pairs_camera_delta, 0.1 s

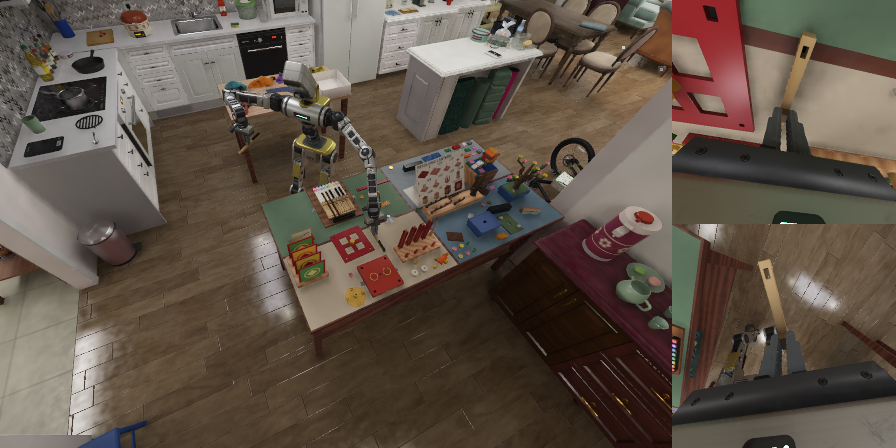R -562 -518 1775, -3 60 80, -90 -36 23, 8. L 234 53 1687, 12 83 54, 92 -30 25, 9. Base. Camera 1407, 3 -60 -80

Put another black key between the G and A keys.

R: position x=+0 y=+0 z=+0 rotation rx=-0.1 ry=+0.0 rz=-0.1 grip=-8 | L: position x=+0 y=-6 z=-8 grip=-8
